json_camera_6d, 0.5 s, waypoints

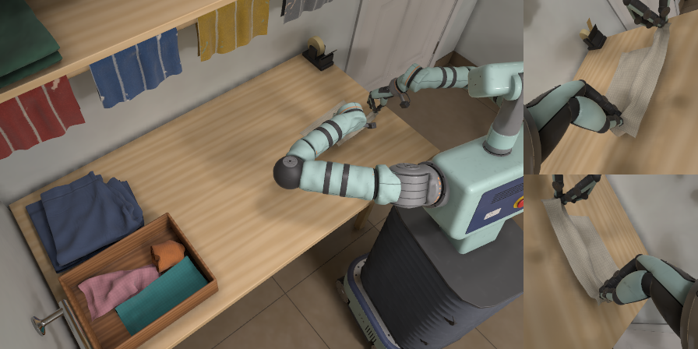R 408 -232 1573, 4 58 81, -90 -34 28, 0, tips 12 34 105, 18 38 104, 5 44 105. L 261 -141 1510, 0 61 79, 21 78 -59, 0, tips 13 -31 105, 18 -40 105, 5 -42 105. Base. Camera 2052, 2 -56 -83
{"right": {"position": [0.408, -0.232, 1.573], "rotation": [-0.442, 0.738, -0.509, -0.896, -0.341, 0.283], "gripper": 0.000, "thumb": [0.012, 0.034, 0.105], "index": [0.018, 0.038, 0.104], "middle": [0.005, 0.044, 0.105]}, "left": {"position": [0.261, -0.141, 1.510], "rotation": [0.979, -0.164, 0.124, 0.205, 0.778, -0.594], "gripper": 0.000, "thumb": [0.013, -0.031, 0.105], "index": [0.018, -0.040, 0.105], "middle": [0.005, -0.042, 0.105]}, "base": [0.000, 0.000, 0.000]}

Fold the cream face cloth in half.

{"right": {"position": [0.431, -0.188, 1.582], "rotation": [-0.442, 0.739, -0.508, -0.896, -0.334, 0.294], "gripper": 0.000, "thumb": [0.017, 0.068, 0.085], "index": [0.015, 0.018, 0.092], "middle": [0.004, 0.032, 0.099]}, "left": {"position": [0.285, -0.097, 1.519], "rotation": [0.979, -0.165, 0.122, 0.205, 0.770, -0.604], "gripper": 0.000, "thumb": [0.017, -0.065, 0.086], "index": [0.015, -0.018, 0.091], "middle": [0.004, -0.031, 0.098]}, "base": [0.000, 0.000, 0.000]}
